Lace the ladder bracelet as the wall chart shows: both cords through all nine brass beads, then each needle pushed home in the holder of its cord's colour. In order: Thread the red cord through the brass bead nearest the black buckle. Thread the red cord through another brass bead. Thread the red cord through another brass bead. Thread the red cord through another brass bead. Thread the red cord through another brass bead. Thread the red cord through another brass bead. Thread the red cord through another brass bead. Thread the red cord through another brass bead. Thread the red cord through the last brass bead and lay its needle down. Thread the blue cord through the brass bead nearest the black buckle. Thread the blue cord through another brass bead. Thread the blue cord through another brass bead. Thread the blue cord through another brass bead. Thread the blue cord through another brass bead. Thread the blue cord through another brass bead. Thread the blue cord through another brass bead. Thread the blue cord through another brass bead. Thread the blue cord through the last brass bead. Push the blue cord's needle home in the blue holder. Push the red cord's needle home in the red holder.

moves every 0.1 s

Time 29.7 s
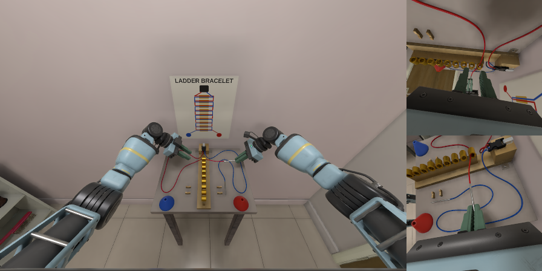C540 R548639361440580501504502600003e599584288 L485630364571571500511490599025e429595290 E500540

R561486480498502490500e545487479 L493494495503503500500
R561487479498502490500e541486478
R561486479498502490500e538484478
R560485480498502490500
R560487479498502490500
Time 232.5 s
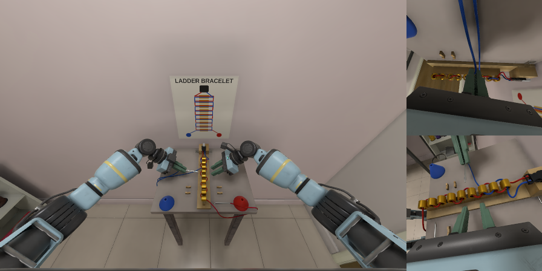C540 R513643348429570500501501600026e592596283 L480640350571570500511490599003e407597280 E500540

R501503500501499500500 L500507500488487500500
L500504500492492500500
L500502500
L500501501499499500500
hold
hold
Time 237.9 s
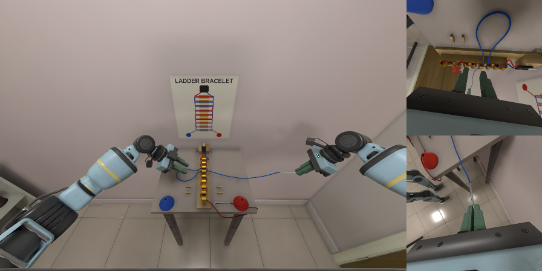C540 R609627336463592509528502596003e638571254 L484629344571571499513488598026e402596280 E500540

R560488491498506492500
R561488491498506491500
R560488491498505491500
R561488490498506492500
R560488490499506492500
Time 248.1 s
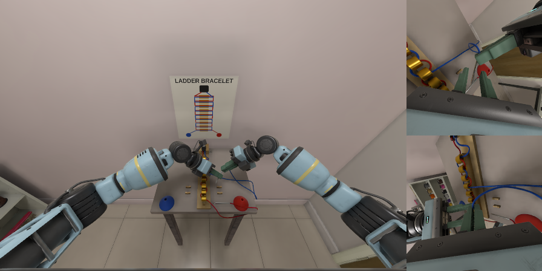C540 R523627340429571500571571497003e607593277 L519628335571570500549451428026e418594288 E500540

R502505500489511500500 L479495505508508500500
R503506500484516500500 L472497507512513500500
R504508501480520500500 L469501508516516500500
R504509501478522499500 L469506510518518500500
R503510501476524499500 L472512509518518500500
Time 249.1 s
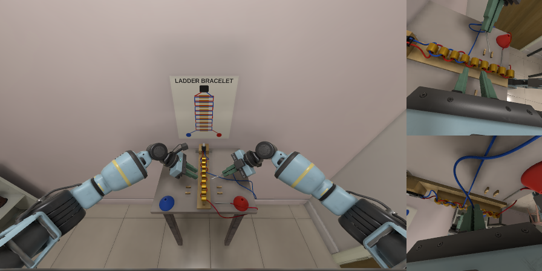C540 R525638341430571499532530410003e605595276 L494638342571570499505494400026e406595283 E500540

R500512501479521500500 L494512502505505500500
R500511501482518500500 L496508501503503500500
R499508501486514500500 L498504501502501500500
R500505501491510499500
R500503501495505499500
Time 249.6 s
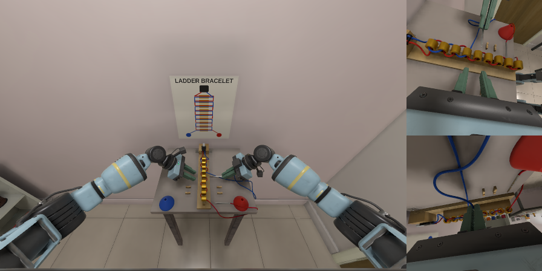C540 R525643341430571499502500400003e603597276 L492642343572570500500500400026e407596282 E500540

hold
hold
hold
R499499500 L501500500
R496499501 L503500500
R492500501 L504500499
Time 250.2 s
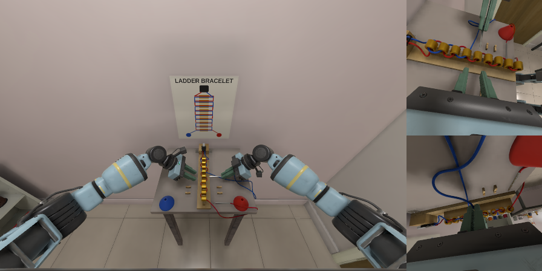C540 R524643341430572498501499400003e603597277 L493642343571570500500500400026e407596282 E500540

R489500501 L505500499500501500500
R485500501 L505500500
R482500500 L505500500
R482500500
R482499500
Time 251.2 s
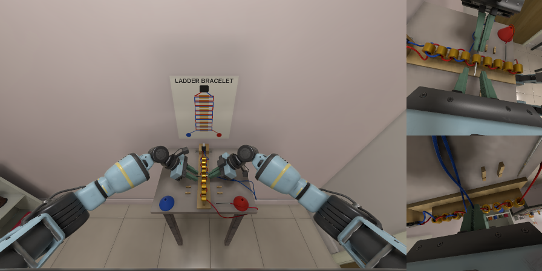C540 R509643342430572498501499400003e593599281 L495642343571570499499500400026e409596282 E500540

R499500500
hold
hold
L500500500500500500474
hold
hold
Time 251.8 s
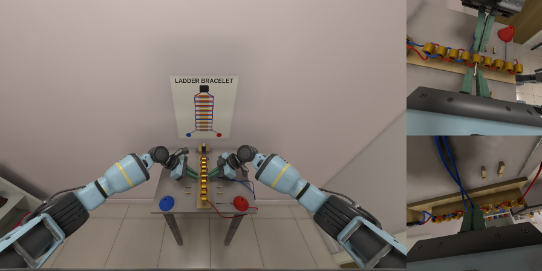C540 R509643342430572498501499400003e593599281 L495642343571570499499500400004e408596282 E500540

hold
hold
hold
R500500500500500500523
hold
hold
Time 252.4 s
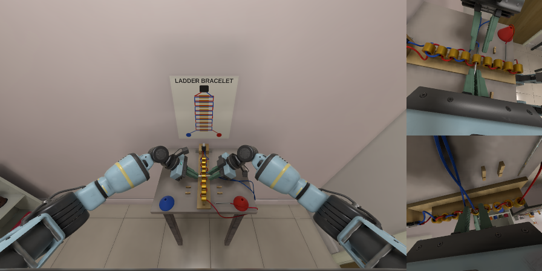C540 R509643342430572498501499400026e593599281 L495642343571570499499500400003e409596282 E500540

hold
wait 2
R501499500 L498500500
R502496500 L493500500
R505492500 L485500500
R508487499501500500500 L475499500e483494495
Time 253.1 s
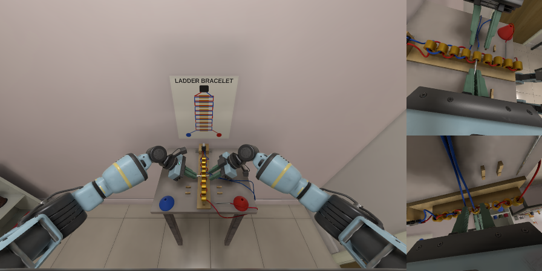C540 R510641342430572498501499400026e594598281 L492642343571570499499500400003e406596281 E500540

R511484496502498501500 L464498500501499501500
R514482493504496501500e520492496 L455496500501498503500
R517483490505495500500 L448495500500497504500
R518484488506494500500 L443492500500497505500
R515488488506495500500 L440491500501496507500
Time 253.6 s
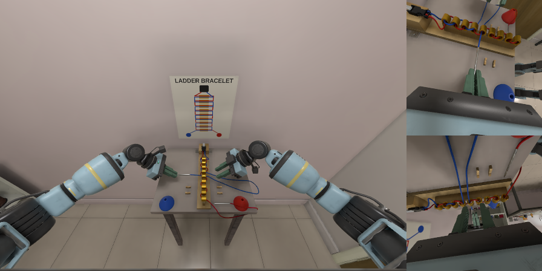C540 R518632337430571499508507401026e604594278 L467639343567574503503501400003e391591275 E500540

R511493491505496500500 L439490500501495507500
R507496495503497501500 L438489499501495507500e470479482
R503498498 L438489500501495508500e472478483
L438489500501495508500e476479483
L438490500501495507500
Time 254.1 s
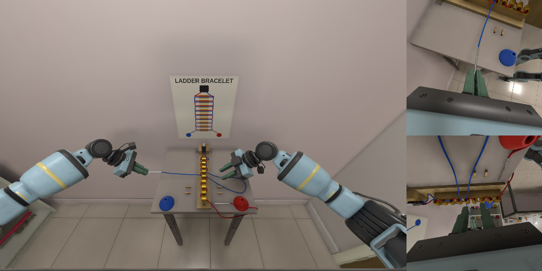C540 R521630335429571500512512401026e608594275 L433634343555583511512504401003e375580265 E500540

L438487501501494507500
L438490499501494508500
L438489500501495508500
L437489500501495508500
L438488500501495508500
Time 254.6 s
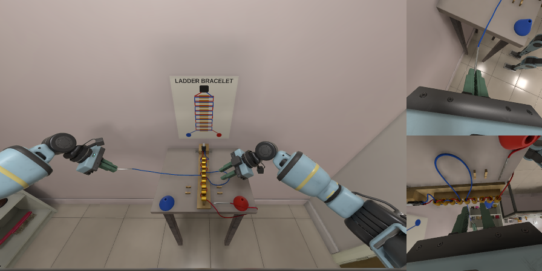C540 R521630335429571500512512401026e608594275 L399628343542589518522509403003e367572257 E500540

L438488500501495508500
L438488500501495507500e493486494
L438489500502494507500e494487496
L438488500502494508500e497490499
L437487500501495508500e500491503
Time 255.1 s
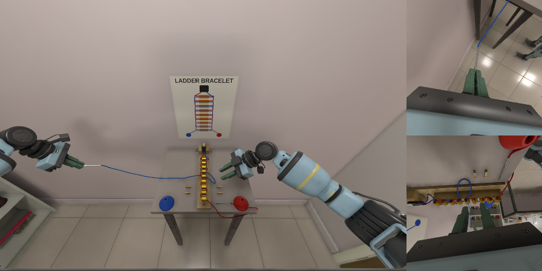C540 R521630335429571500512512401026e608594275 L365621343527593524530515406003e364565254 E500540

L439490500501495507500
L443492500501496507500
L451491501501497506500
L462493501500497504500
L473496501
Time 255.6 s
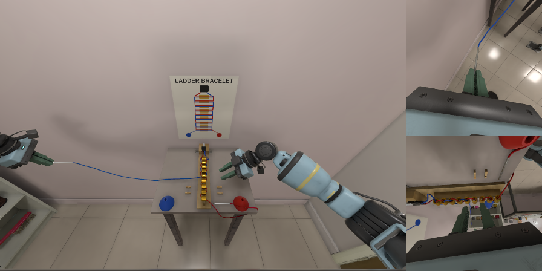C540 R521630335429571500512512401026e608594275 L336616343516595526535520408003e367562262 E500540

L484498501
L492500501
hold
L500500500
hold
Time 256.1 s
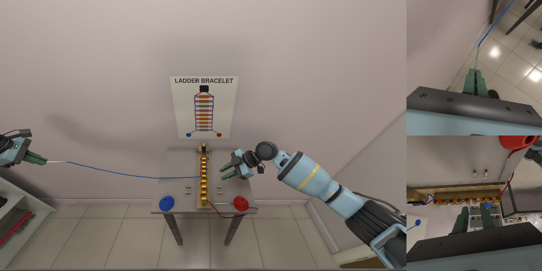C540 R521630335429571500512512401026e608594275 L332615343515595526535520408003e369560266 E500540

hold
L507500499499499500500
L516501497498497499500
L528502494497494498500
L539502491495492497500
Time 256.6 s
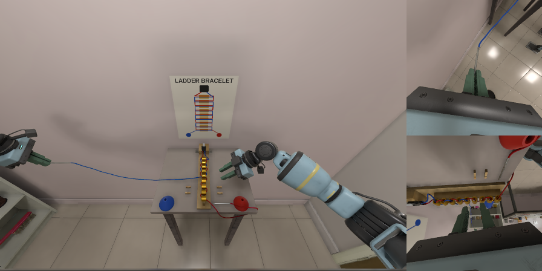C540 R521630335429571500512512401026e608594275 L338616342515596524539517410003e365562260 E500540

L551503488493490496500
L559503487492489495500e491496479
L563503486492488495500
L563503485492488495500
L563504485491488495500
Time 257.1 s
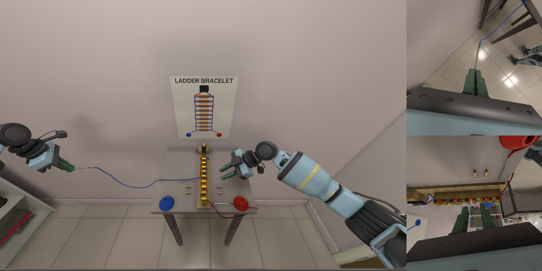C540 R521630335429571500512512401026e608594275 L369617335518597514558502419003e361561249 E500540

L563504486491487495500
L564503487492487495500
L564503486492488495500
R499500500 L563503486491488495500e506507512
R498500500501499500500 L563503487491487495500
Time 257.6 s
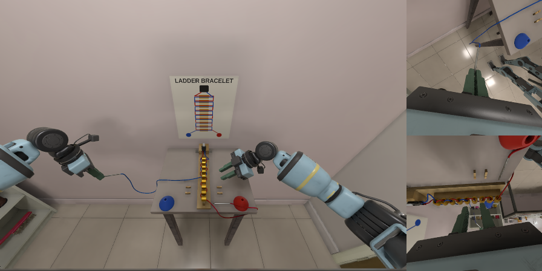C540 R521630335429571500512512401026e608594275 L403619326524597504575484436003e363565252 E500540

R494499499502497500500 L564503488492487494500
R489498497505495499500 L564503489492487493500
R481496495508492499500 L565503491491485490500
R475495493510490500500 L565504494490484486500
R470494492512488500500 L567504498490482482500
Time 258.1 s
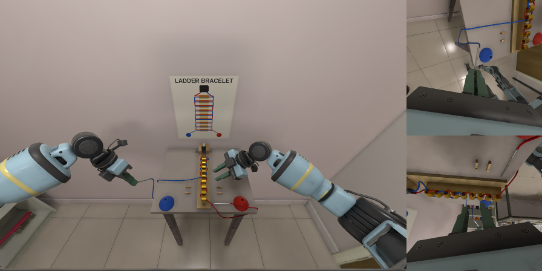C540 R513628333430571499524522405026e604595277 L439621321539592496584462462003e370574262 E500540

R469494492513487500500 L567503502491481480500e517521512
R468494492513487500500 L564504503491482480500
R468494492513487500500 L560505504492484482500
R469496493512489500500 L550506504494487486500
R471499494510490500500 L541506504496491490500
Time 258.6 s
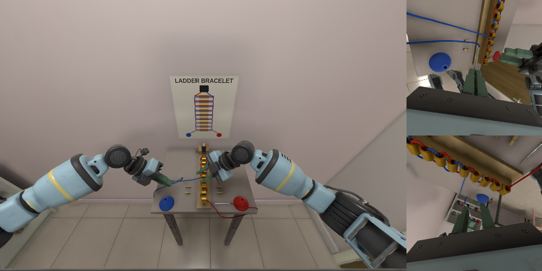C540 R496625329430571500544544422026e595596282 L472623322568573498573432495003e381586267 E500540

R475504495507493500500 L529507503
R479508497504496500500 L520506503500498499500
R484511498502498500500 L511504502
R487512499 L506503501
R491509500
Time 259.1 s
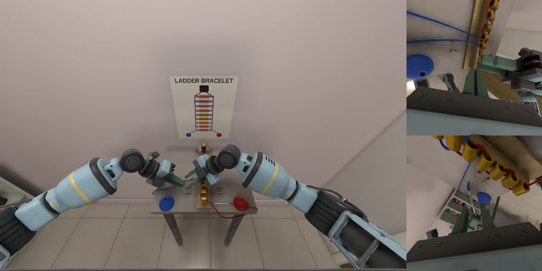C540 R485630327430571500550549429026e587598284 L482626323571570501570429499003e386591270 E500540

R495505501
R498502500
R499501500
hold
R500500500
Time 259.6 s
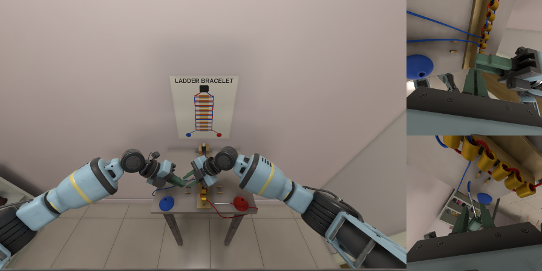C540 R483631327430571500550549429026e585599284 L482626323571570501570429499003e386591270 E500540

hold
R501500500500500500474
hold
R500500500
hold
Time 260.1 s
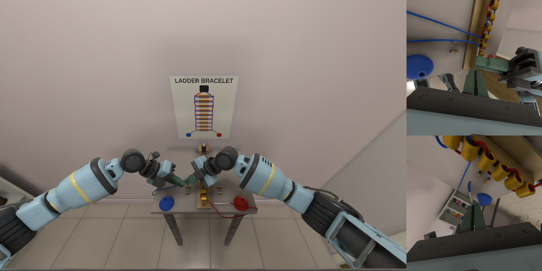C540 R484631327430571500550549429004e586599284 L482626323571571501571429499003e386591270 E500540

hold
hold
L500500500500500499521
hold
hold
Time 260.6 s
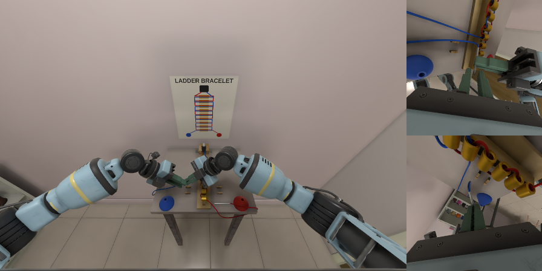C540 R483631327430571500550549429003e585599284 L482626323571570501570429499023e386591270 E500540

hold
hold
L498498500
L494494500
R501500500507493500500 L492492505500501500500
R501500500517483500500e504494503 L493493512
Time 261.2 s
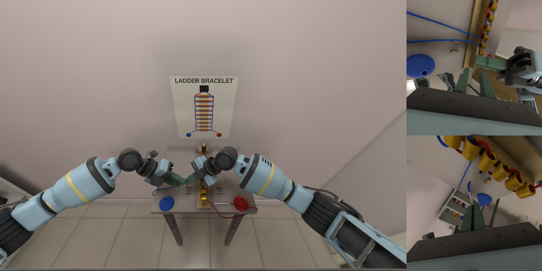C540 R484631327430571500553552433003e586598284 L480624324571570500570429499024e385590270 E500540

R500500500526474500500 L496495518
R500500500532467500500 L499498520
R500501500536464500500 L501501518
R501500501537463500500 L502502515
R500500500536464500500 L504503510
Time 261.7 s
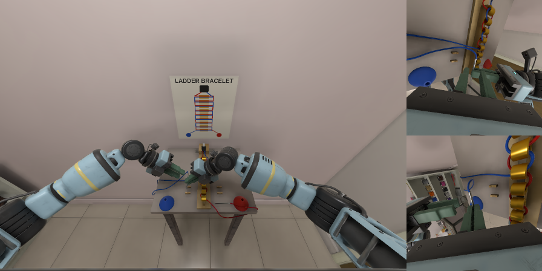C540 R484631327429571500570570511003e588595286 L480623333572570500570428499024e390590275 E500540

R500500500535465500500 L505505505
R500500500529471500500e503493504 L506506501
R500500500521479500500 L505505500
R500500500512488500500 L503503500
R500500500505495500500
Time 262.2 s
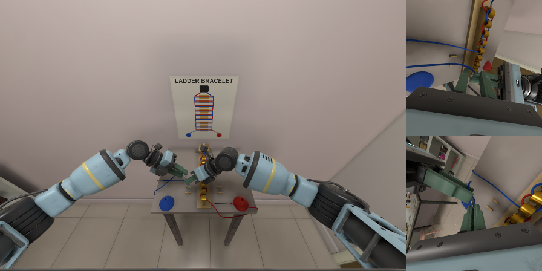C540 R484631327429570500551551569003e589593287 L482626335572570500570428499024e392591276 E500540

hold
hold
hold
hold
L500500500500500500476
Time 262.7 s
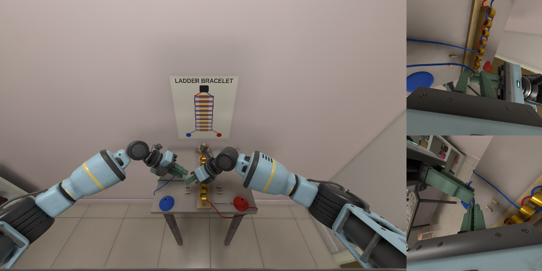C540 R484631327429571501550550571003e589593287 L482626335572570500570428499024e392591276 E500540

hold
hold
hold
hold
hold
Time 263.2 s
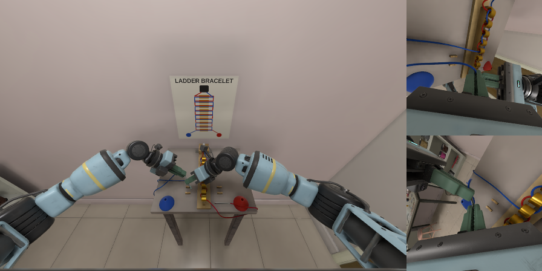C540 R484631327429570501550550570003e589593287 L482626335571570500570429499003e392591276 E500540

R500500500500500500523
hold
hold
hold
hold
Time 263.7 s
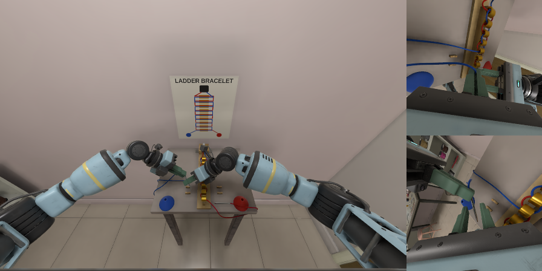C540 R484631327429570501550550570026e589593287 L482626335572570500570428499003e392591276 E500540

R502498500 L500500500499499500500
R505495500 L499501500498498500500
R512493502503497500500 L499502500495496501500
R518494503506494500500 L498503500492492501500
R524496505510490500500 L498505501487487500500e498498500
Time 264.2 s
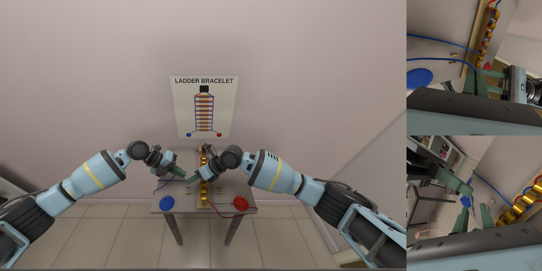C540 R489629328429570501547547575026e593591286 L482627335571570500570429509003e392591276 E500540

R529498507514486500500 L497507501482482500500
R531502509517483500500 L496508501479479500500
R531508510518481500500 L496509501477477500500
R527513509517482500500 L497511501476476501500
R523516507515485500500 L498511501476476501500
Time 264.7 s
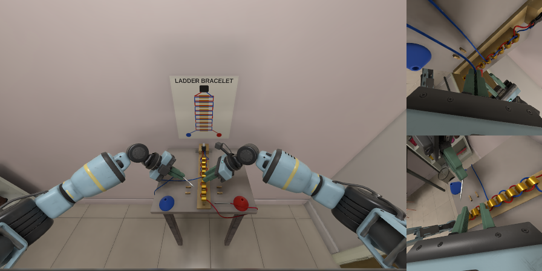C540 R504631332429570500521521596026e602590282 L480631335571571499557444560003e392591275 E500540

R518520505512488500500 L499512501477476500500
R514521504510490500500 L499513501477476500500
R510519503508492500500 L500513501476476500500
R508516502507493500500 L501513502477477500500
R505510501505496500500 L501512501480479500500
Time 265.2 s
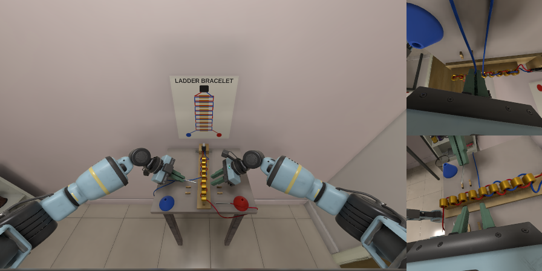C540 R512642334428570500502503600026e604593279 L480638336571571499521480596003e394594275 E500540

R503506501502498500500 L501510501483483500500
R502503500501499499500 L500507501488488500500
L500505501493492501500e500498502
R500500500500500500500 L500502500497496501500
L500500500499499500500
